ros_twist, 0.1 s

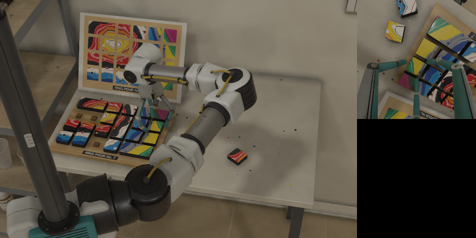R 590 -324 49, 0 0 -100, 51 86 0, 66, tips 0 -38 199, 34 20 200, -35 20 200. Base. Camera -718 -135 1356, 70 -15 -70, -26 -96 -6

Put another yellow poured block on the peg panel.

twist: {linear: {x: -0.110, y: -0.131, z: 0.067}, angular: {x: 0.00, y: 0.01, z: -0.22}}
gripper: {position: 0.073}
thumb: {thumb_x: 0.000, thumb_y: 0.000, thumb_z: 0.000}
index: {index_x: -0.006, index_y: -0.009, index_z: 0.000}
middle: {middle_x: 0.011, middle_y: -0.001, middle_z: 0.000}
cmd_vel: {linear: {x: 0.000, y: 0.000}, angular: {z: 0.00}}
